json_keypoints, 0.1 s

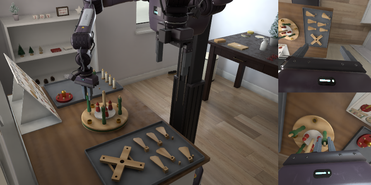R 521 -61 135, 0 0 -100, 51 -86 0, 19. L 414 399 454, 0 0 -100, 0 100 0, 110. Base. Camera 884 911 747, -49 -71 -50, -83 56 2
{"right": {"points": [521.6, -60.4, 255.2, 511.5, -44.0, 135.2, 531.3, -77.2, 135.2]}, "left": {"points": [414.1, 399.1, 574.2, 413.9, 463.9, 454.1, 413.8, 333.9, 454.3]}, "base": [0.0, 0.0, 0.000]}

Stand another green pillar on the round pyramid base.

{"right": {"points": [522.9, -60.8, 249.1, 516.9, -51.6, 129.2, 526.9, -68.8, 129.0]}, "left": {"points": [414.2, 399.1, 574.1, 414.1, 464.0, 454.0, 414.0, 334.0, 454.1]}, "base": [0.1, 0.0, 0.000]}
